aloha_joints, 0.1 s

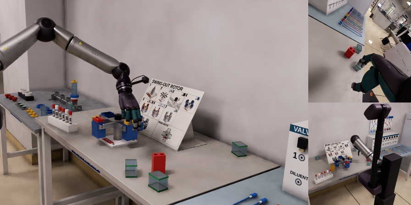R joints -13 62 -43 71 0 56 95, 616 -212 162, 3 -1 -100, -25 -97 1, 59, tips 15 10 124, 24 84 125, 7 84 125, -10 40 66, -21 39 60. Torso joints 754. Base. Camera -146 -1378 589, 58 78 -23, 81 -59 3
[-0.234, 1.090, -0.745, 1.238, -0.008, 0.975, 1.662, 0.61, 0.015, 0.010, 0.124, 0.024, 0.084, 0.125, 0.007, 0.084, 0.125, -0.010, 0.040, 0.066, -0.021, 0.039, 0.060, 0.754, 0.000, 0.000, 0.000]

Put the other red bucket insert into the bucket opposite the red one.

[-0.047, 1.171, -0.732, 1.050, 0.019, 1.044, 1.604, 0.61, 0.015, 0.009, 0.124, 0.024, 0.084, 0.125, 0.007, 0.084, 0.125, -0.010, 0.041, 0.066, -0.021, 0.039, 0.060, 0.754, 0.000, 0.000, 0.000]
